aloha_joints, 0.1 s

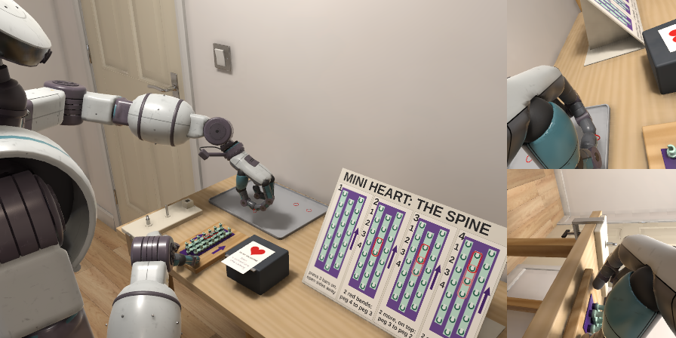R joints 25 14 -50 127 13 -53 -62, 463 191 29, 76 20 -62, -21 98 7, 43, tips 13 15 151, 21 103 153, 8 55 93. L joints 92 57 -86 96 99 -42 -27, 720 214 64, -4 -9 -100, -54 84 -5, 0, tips 24 -47 134, 28 -63 135, 9 -54 85. Torso joints 475. Camera 20 -893 832, 48 76 -44, 83 -55 -5
[1.613, 0.992, -1.497, 1.676, 1.724, -0.737, -0.468, 0.00, 0.024, -0.047, 0.134, 0.028, -0.063, 0.135, 0.009, -0.054, 0.085, 0.443, 0.251, -0.880, 2.214, 0.223, -0.932, -1.089, 0.36, 0.013, 0.015, 0.151, 0.021, 0.103, 0.153, 0.008, 0.055, 0.093, 0.475]

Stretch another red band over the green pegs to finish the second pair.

[1.592, 1.060, -1.497, 1.786, 1.720, -0.734, -0.494, 0.00, 0.024, -0.051, 0.132, 0.028, -0.060, 0.133, 0.009, -0.054, 0.084, 0.449, 0.248, -0.882, 2.192, 0.228, -0.947, -1.089, 0.34, 0.024, 0.016, 0.153, 0.026, 0.099, 0.153, 0.009, 0.055, 0.093, 0.474]
